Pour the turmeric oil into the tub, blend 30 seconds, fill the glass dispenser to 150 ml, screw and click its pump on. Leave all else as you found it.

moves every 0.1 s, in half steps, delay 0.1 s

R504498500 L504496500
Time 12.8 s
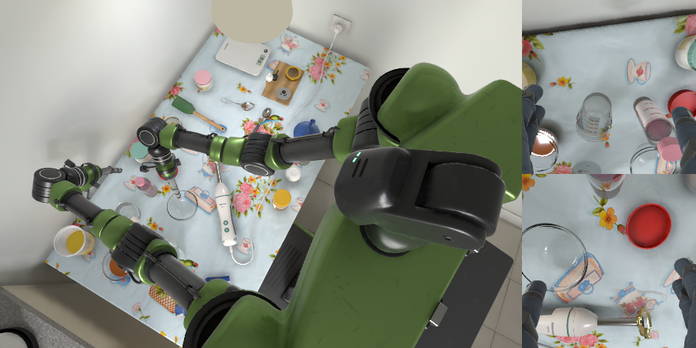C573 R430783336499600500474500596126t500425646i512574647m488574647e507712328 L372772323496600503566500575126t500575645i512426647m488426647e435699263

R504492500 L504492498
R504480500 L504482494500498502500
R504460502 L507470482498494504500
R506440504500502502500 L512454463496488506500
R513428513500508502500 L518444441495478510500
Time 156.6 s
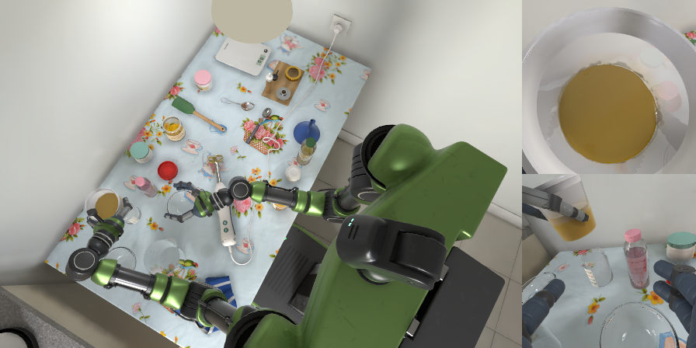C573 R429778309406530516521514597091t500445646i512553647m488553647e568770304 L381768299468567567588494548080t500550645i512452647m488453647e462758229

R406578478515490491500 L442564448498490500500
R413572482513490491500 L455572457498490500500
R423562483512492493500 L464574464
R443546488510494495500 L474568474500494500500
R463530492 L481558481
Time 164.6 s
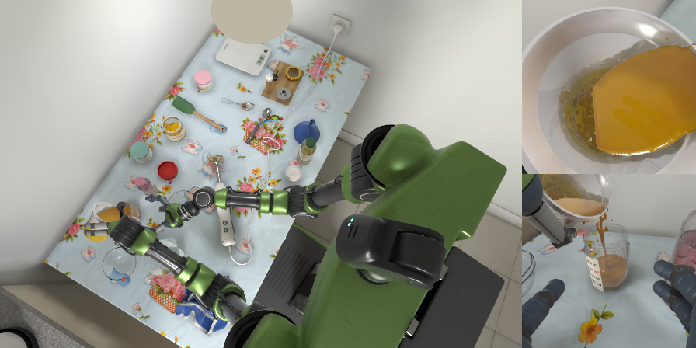C573 R405797303407534512513500599091t500445646i512553647m488553647e545766306 L370784290415551509552582524080t500550645i512452647m488453647e478764234

hold
hold
hold
hold
hold
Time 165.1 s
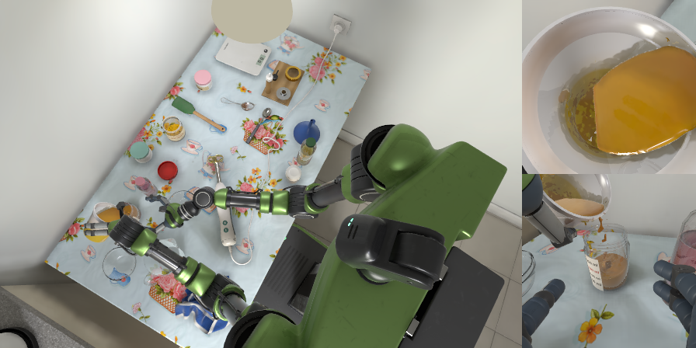C573 R405797303407534512513500599091t500445646i512553647m488553647e545766306 L370784290415551509552582524080t500550645i512452647m488453647e479764234

hold
L502498500
hold
hold
hold
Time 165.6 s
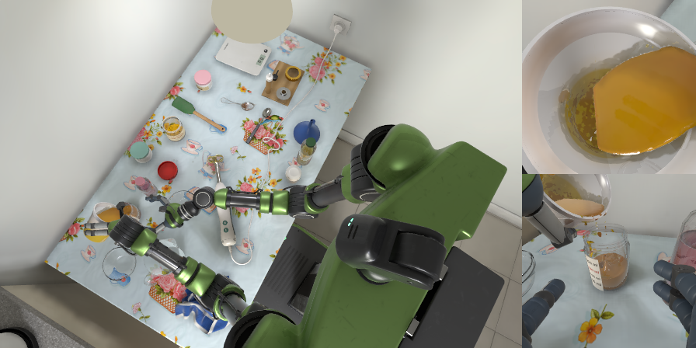C573 R405797303407534512513500599091t500445646i512553647m488553647e545766306 L370784290415551509552582524080t500550645i512452647m488453647e478764234

hold
hold
hold
hold
hold
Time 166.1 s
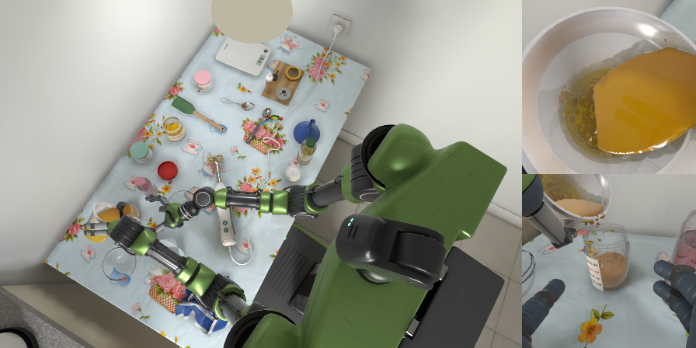C573 R405797303407534512513500599091t500445646i512553647m488553647e545766306 L370784290415551509552582524080t500550645i512452647m488453647e478764234

hold
hold
hold
hold
hold
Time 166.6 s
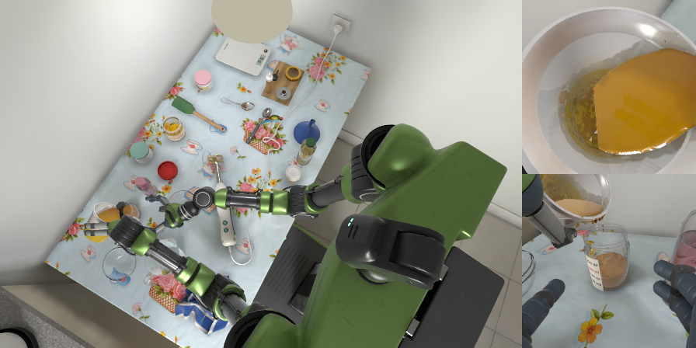C573 R405797303407534512513500599091t500445646i512553647m488553647e545766306 L370784290415551509552582524080t500550645i512452647m488453647e478764234

hold
hold
hold
hold
hold
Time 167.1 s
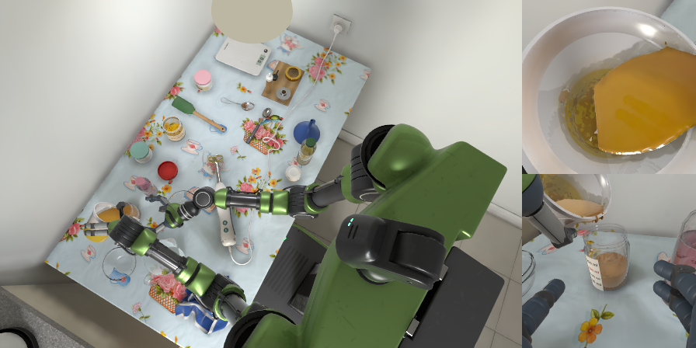C573 R405797303407534512513500599091t500445646i512553647m488553647e545766306 L370784290415551509552582524080t500550645i512452647m488453647e478764234

hold
hold
hold
hold
hold
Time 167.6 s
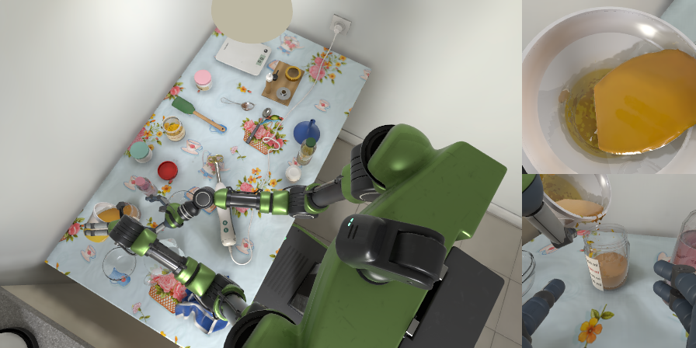C573 R405797303407534512513500599091t500445646i512553647m488553647e545766306 L370784290415551509552582524080t500550645i512452647m488453647e478764234

hold
hold
hold
hold
hold
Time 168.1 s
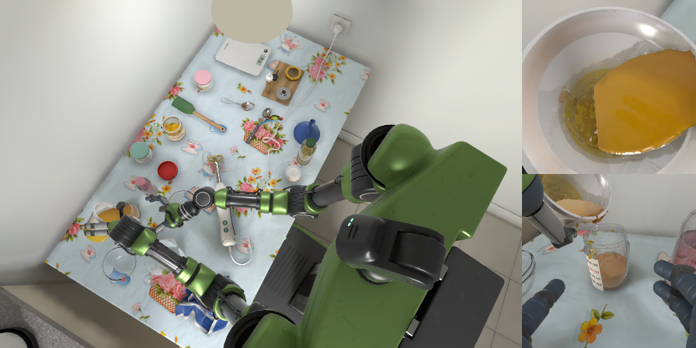C573 R405797303407534512513500599091t500445646i512553647m488553647e545766306 L370784290415551509552582524080t500550645i512452647m488453647e478764234

hold
hold
hold
hold
hold
